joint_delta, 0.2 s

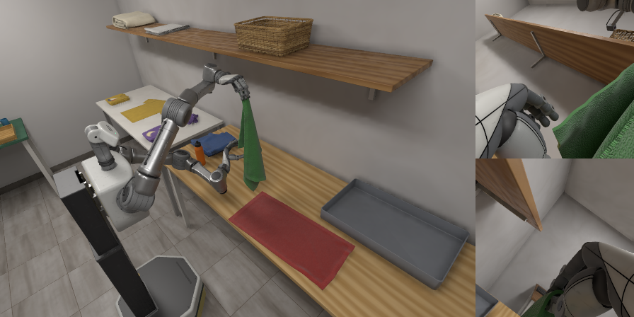R joints 137 23 -131 57 87 -115 103, 706 -205 642, 8 -64 -77, 10 -76 64, 0, tips 18 49 133, 21 61 136, 5 58 135, -11 52 132. L joints 72 -2 -76 70 -37 -110 167, 689 -158 336, 98 -20 8, -16 -93 -34, 78, tips 11 -4 134, 25 -98 136, 6 -98 136, -12 -99 132. Torso joints 692. Base. Camera -20 -1131 1131, 46 67 -58, 78 -62 -9

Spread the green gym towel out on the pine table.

R500500500501500500500500t503526487i500479491m500492495r500500500 L500500500500500500500501t500500500i500500500m500500500r500500500 B500500500
